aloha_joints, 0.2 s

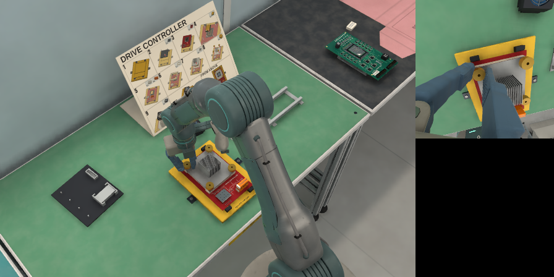R joints 5 37 108 -10 37 -153, 546 -72 51, -4 -10 -99, -41 -91 11, 22. Torso joints 175. Base. Camera -120 407 1273, 46 -38 -80, -63 -78 1
[0.089, 0.644, 1.882, -0.172, 0.646, -2.670, 0.25, 0.175, 0.000, 0.000, 0.000]

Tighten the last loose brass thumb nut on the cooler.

[0.096, 0.652, 1.864, -0.117, 0.691, -2.244, 0.00, 0.175, 0.000, 0.000, 0.000]
